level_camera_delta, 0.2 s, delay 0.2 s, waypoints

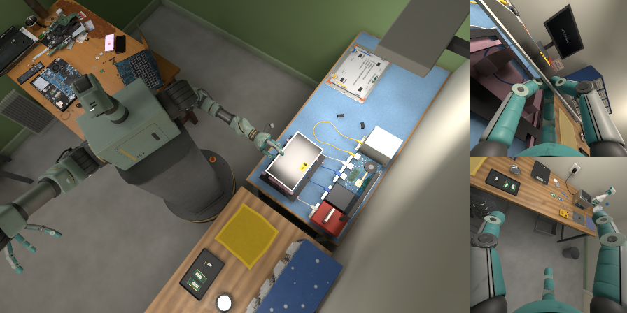R -804 927 -11, 48 63 -61, -75 -8 -66, 142, tips 0 -82 147, 71 41 147, -71 41 147. L 85 1262 430, 78 4 -62, 3 -100 -3, 0, tips 0 11 146, 4 -3 146, -6 -3 145. Base. Camera 1379, -10 94 32, 99 11 0

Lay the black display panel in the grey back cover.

R501499501500500500500 L613468577512508504530t500475484i471518473m529516474 B500500500
